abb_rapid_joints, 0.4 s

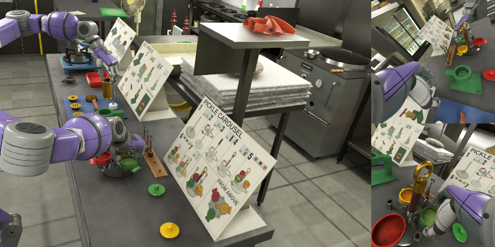R joints 118 64 -112 111 -113 34 -135, 517 -194 77, -3 20 -98, 95 30 3, 63, tips 15 7 125, 24 85 126, 6 85 126, -10 40 66. L joints 127 62 -99 97 106 -55 -16, 538 222 202, 0 0 -100, -66 75 -1, 33, tips 15 -23 124, 24 -70 125, 6 -70 125, -10 -40 66. Torso joints 454. Base. Camera 250 -1068 748, 41 77 -49, 90 -42 11
T_ROB_R: MoveAbsJ [117.8,63.7,-112.2,110.7,-112.5,34.3,-134.9], vmax, fine, tool0;
T_ROB_R: g_MoveTo 63.2;
T_ROB_R: Set_thumb [15.0,6.8,124.8];
T_ROB_R: Set_index [23.9,85.1,125.6];
T_ROB_R: Set_middle [6.0,84.9,125.7];
T_ROB_R: Set_ring [-9.8,40.3,65.7];
T_ROB_L: MoveAbsJ [126.7,61.6,-99.4,97.2,106.5,-55.4,-16.5], vmax, fine, tool0;
T_ROB_L: g_MoveTo 32.6;
T_ROB_L: Set_thumb [14.8,-22.8,124.0];
T_ROB_L: Set_index [23.7,-70.5,125.3];
T_ROB_L: Set_middle [6.0,-70.4,125.4];
T_ROB_L: Set_ring [-9.9,-40.2,65.8];
Set_torso [453.8];
Set_base [0.0,0.0,0.0];

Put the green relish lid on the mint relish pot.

T_ROB_R: MoveAbsJ [119.7,64.3,-111.6,108.5,-118.5,40.9,-125.8], vmax, fine, tool0;
T_ROB_R: g_MoveTo 34.9;
T_ROB_R: Set_thumb [15.1,23.1,124.8];
T_ROB_R: Set_index [23.9,72.4,125.6];
T_ROB_R: Set_middle [6.0,71.4,125.7];
T_ROB_R: Set_ring [-9.9,40.3,65.8];
T_ROB_L: MoveAbsJ [127.0,61.6,-99.3,97.3,106.5,-55.6,-16.4], vmax, fine, tool0;
T_ROB_L: Set_thumb [14.9,-22.4,124.2];
T_ROB_L: Set_index [23.6,-70.6,125.5];
T_ROB_L: Set_ring [-9.8,-40.2,65.9];
Set_torso [452.7];
Set_base [0.1,0.0,0.0];
